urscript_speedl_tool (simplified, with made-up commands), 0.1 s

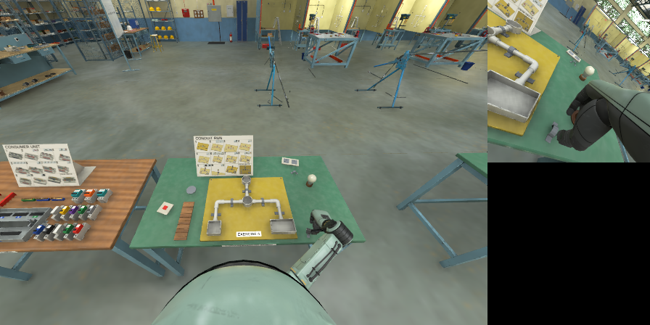R 367 855 373, 0 100 0, 19 0 98, 23, tips 20 27 149, 20 85 150, 8 53 90, -14 48 79. Base. Head 0 45. Camera 928, 0 71 71, 100 0 0

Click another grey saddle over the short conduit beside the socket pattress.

speedl(in_tool([-0.002, 0.003, 0.107, 0.00, 0.00, 0.00]), a=5)
rq_move(206)
set_thumb([0.000, 0.000, 0.000])
set_index([0.000, 0.000, 0.000])
set_middle([0.000, 0.000, 0.000])
set_ring([0.000, 0.000, 0.000])
set_base([0.000, 0.000, 0.00])
set_head([0.00, 0.00])
